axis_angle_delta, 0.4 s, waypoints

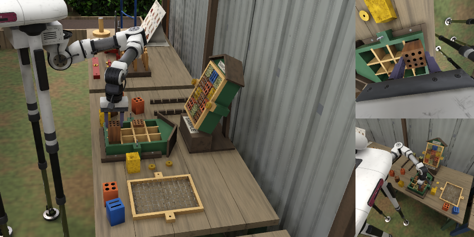R 332 -379 916, -2 4 -100, -94 34 3, 50. Base. Camera -198 -1605 1730, 49 71 -51, 84 -54 6

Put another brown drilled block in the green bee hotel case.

position: 0.3 -0.7 -1.4; rotation: 0.93 0.37 0.01 2.8; gripper: 4.1
base: 0.0 0.0 0.0
